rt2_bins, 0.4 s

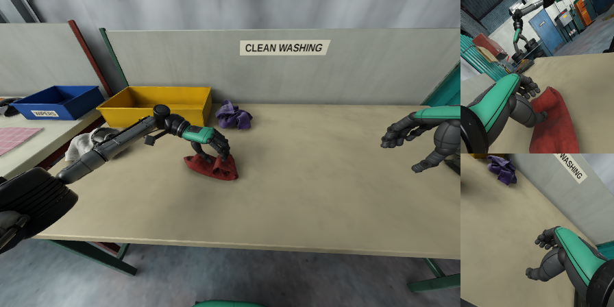R 440 -359 1001, 0 1 -100, 100 10 0, 59, tips 15 10 124, 21 84 126, 4 84 126, -12 85 122, -28 87 109. L 541 72 868, -14 -48 -87, 23 84 -50, 45, tips 15 -16 124, 21 -77 125, 4 -75 125, -13 -76 122, -29 -76 110. Base. Head 3 32. Camera 177 4 1234, 73 4 -68, 5 -100 -1

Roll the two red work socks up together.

0 128 128 128 128 128 128 97 128 128 128 128 128 128 128 128 128 128 128 128 128 128 128 130 135 128 155 121 128 132 128 128 128 129 129 129 128 128 128 128 128 128 128 127 128 128 128 128 128 128
